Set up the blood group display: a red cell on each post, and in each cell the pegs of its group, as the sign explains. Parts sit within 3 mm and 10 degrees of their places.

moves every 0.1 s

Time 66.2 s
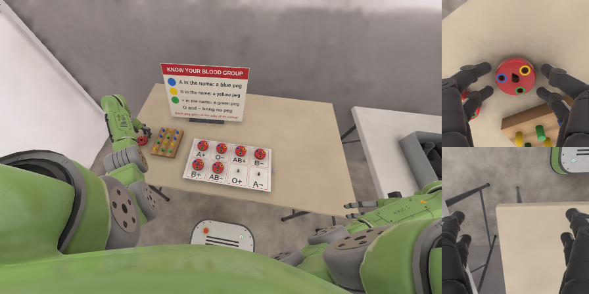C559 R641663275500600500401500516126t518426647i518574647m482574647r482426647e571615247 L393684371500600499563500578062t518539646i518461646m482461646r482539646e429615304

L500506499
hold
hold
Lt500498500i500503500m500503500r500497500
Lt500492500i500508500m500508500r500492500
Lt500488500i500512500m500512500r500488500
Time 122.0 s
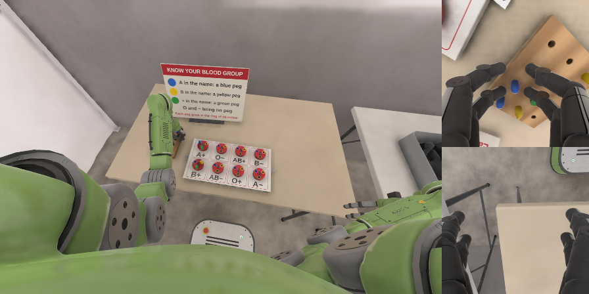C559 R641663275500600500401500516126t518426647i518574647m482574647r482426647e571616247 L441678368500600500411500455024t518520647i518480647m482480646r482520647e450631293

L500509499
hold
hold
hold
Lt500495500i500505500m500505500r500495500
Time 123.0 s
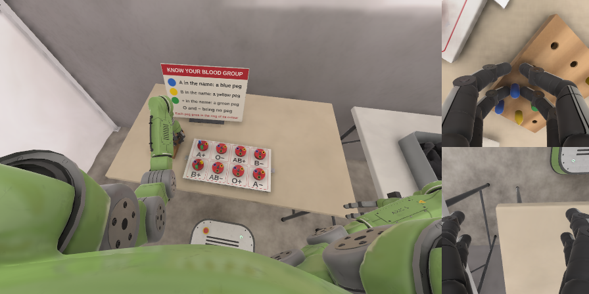C559 R641663275500600500401500516126t518426647i518574647m482574647r482426647e571616248 L441681368500600500411500455009t518512647i518487647m482486647r482514647e451632292

Lt500495500i500505500m500500499r500500499
Lt500495500i500505500m500500499r500500499
Lt500495500i500505500
Lt500499499i500502499m500503499r500497499
L500498499t500497497i500507496m500508497r500492497
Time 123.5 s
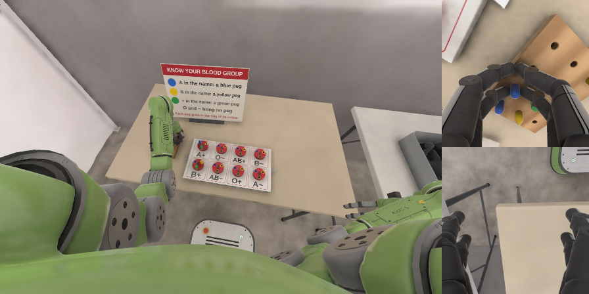C559 R641663275500600500401500516126t518426647i518574647m482574647r482426647e571616247 L441681368500600500411500455000t518506647i518492647m482486646r482514646e451632292

L500494499t500497498i500506497m500507498r500493498
L500490500t500498499i500503498m500505498r500495498
L499486500i500503499m500505499r500495499
L502480497
L506472494
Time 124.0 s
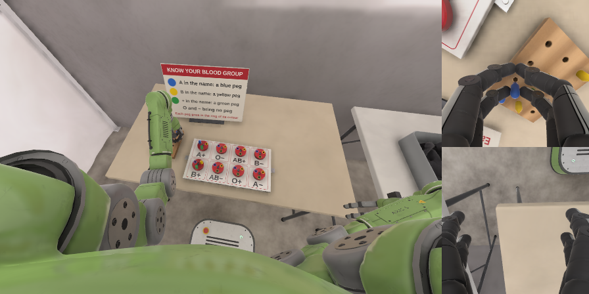C559 R641663275500600500401500516126t518426647i518574647m482574647r482426647e571616247 L442673367500600500411500455000t518506646i518493646m482487647r482513647e451630293

L518471487r500495498
L533477476m500505498
L545485467
L551493463
L553498461
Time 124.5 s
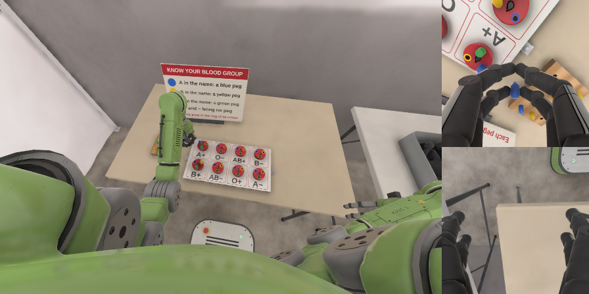C559 R641663275500600500401500516126t518426647i518574647m482574647r482426647e571616248 L463663353499600501411500455000t518506646i518493646m482487647r482513646e456629283

L553501461
L553503462
L552505462
L548509465
L540515470
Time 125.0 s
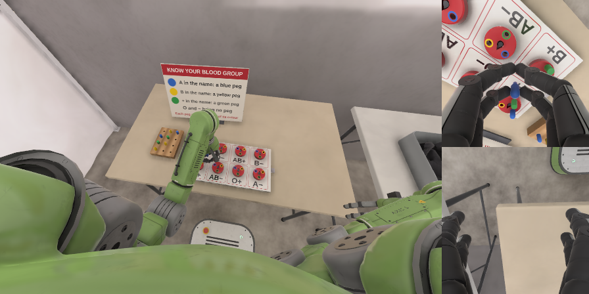C559 R641663275500600500401500516126t518426647i518574647m482574647r482426647e571616248 L489666334499600501411499455000t518506646i518493646m482487646r482513646e460631269

L529520478
L516522488
L507517495500500499500
L502508498
L500502499
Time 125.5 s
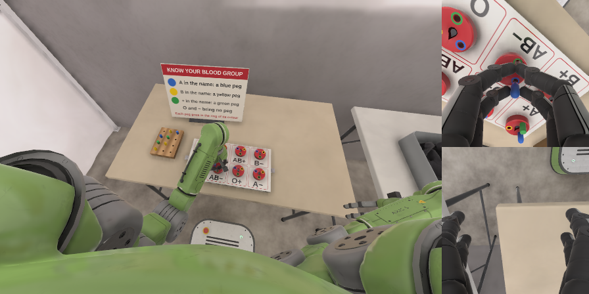C559 R641663275500600500401500516126t518426647i518574647m482574647r482426647e571616248 L496673329500600500411500455000t518506646i518493646m482487646r482513646e461637266

hold
hold
L499502500
L499503500
L499505500
L499506500
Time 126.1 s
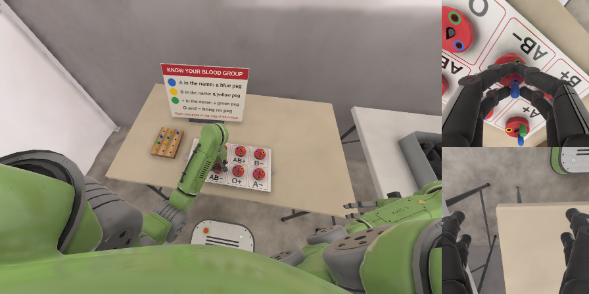C559 R641663275500600500401500516126t518426647i518574647m482574647r482426647e571616248 L496675329500600500411500455000t518506646i518493646m482487646r482513646e461638266

L500507500e498500498
L500507499
L500507499
L500507499
hold
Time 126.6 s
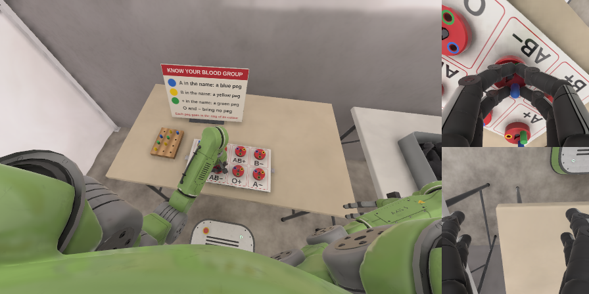C559 R641664275500600500401500516126t518426647i518574647m482574647r482426647e571616248 L496679329500600500411500455000t518506646i518493646m482487646r482513646e460639265

hold
L499501500
hold
hold
Lt500499499i500502498m500504498
Lt500504500i500497499m500500499r500499499
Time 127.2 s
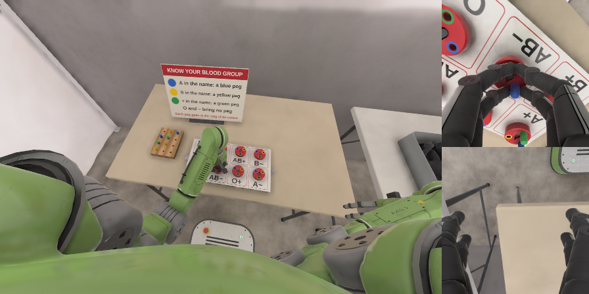C559 R641664275500600500401500516126t518426647i518574647m482574647r482426647e571616248 L496679329500600500411500455000t518507646i518493646m482487646r482513646e460639265

Lt500510501i500490501m500495500r500504500
Lt500513501i500488501m500494500r500507500
Li500490501m500494500r500507500
Lr500504500
hold
hold
